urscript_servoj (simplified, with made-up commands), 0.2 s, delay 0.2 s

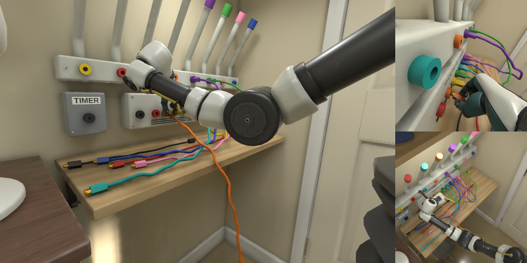R joints 54 11 62 -39 -95 107, 626 -464 901, 41 -23 -88, -40 -91 5, 0, tips 18 41 123, 15 65 127, 7 46 63, -10 44 56, -22 42 51. Torso joints 255. Base. Camera 258 113 979, 40 -90 -20, -91 -41 3
servoj([0.9418, 0.1897, 1.0864, -0.6786, -1.6531, 1.8589])
rq_move(255)
set_thumb([0.018, 0.041, 0.123])
set_index([0.015, 0.065, 0.127])
set_middle([0.007, 0.046, 0.063])
set_ring([-0.010, 0.044, 0.056])
set_little([-0.022, 0.042, 0.051])
set_torso([0.255])
set_base([0.000, 0.000, 0.0000])

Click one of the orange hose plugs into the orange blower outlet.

servoj([0.9216, 0.1894, 1.1108, -0.6944, -1.6068, 1.8919])
set_thumb([0.023, 0.075, 0.102])
set_index([0.023, 0.025, 0.107])
set_middle([0.006, 0.045, 0.062])
set_ring([-0.011, 0.043, 0.056])
set_little([-0.021, 0.042, 0.051])
